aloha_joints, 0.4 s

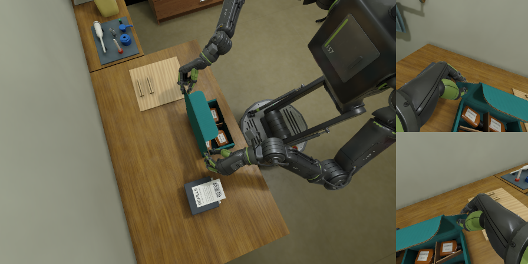R joints 78 45 -90 101 27 -44 129, 621 -113 947, 37 67 -65, 87 -49 0, 0, tips 15 39 125, 16 56 126, 6 44 74, -10 40 66, -22 39 60. L joints 32 28 -24 105 20 -65 85, 612 159 945, 45 -62 -64, -81 -58 0, 2, tips 15 -38 125, 24 -52 126, 6 -59 126, -10 -40 66, -22 -39 59. Torso joints 397. Base. Camera 685 279 1631, -8 -30 -95, -96 30 -1
[0.563, 0.481, -0.425, 1.833, 0.344, -1.138, 1.489, 0.02, 0.015, -0.038, 0.125, 0.024, -0.052, 0.126, 0.006, -0.059, 0.126, -0.010, -0.040, 0.066, -0.022, -0.039, 0.059, 1.355, 0.789, -1.578, 1.756, 0.480, -0.767, 2.253, 0.00, 0.015, 0.039, 0.125, 0.016, 0.056, 0.126, 0.006, 0.044, 0.074, -0.010, 0.040, 0.066, -0.022, 0.039, 0.060, 0.397, 0.000, 0.000, 0.000]

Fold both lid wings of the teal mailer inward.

[0.530, 0.319, -0.475, 1.910, -0.065, -1.378, 1.731, 0.00, 0.018, -0.063, 0.114, 0.020, -0.038, 0.120, 0.005, -0.044, 0.118, -0.010, -0.040, 0.063, -0.021, -0.039, 0.057, 1.280, 0.663, -1.513, 1.846, 0.302, -1.237, 2.532, 0.00, 0.018, 0.064, 0.114, 0.021, 0.032, 0.114, 0.006, 0.044, 0.071, -0.010, 0.040, 0.063, -0.021, 0.039, 0.058, 0.398, 0.000, 0.000, 0.000]
